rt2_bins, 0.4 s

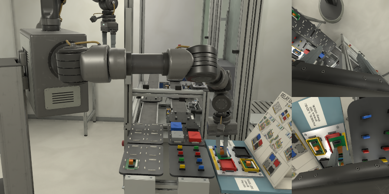R 637 -297 77, 11 1 -99, -87 49 -9, 15. L 376 292 437, 0 0 -100, 0 100 0, 110. Base. Camera -149 -1172 598, 43 86 -26, 90 -45 2

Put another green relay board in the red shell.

0 143 123 110 128 127 128 255 128 128 128 128 128 128 0 128 128 128
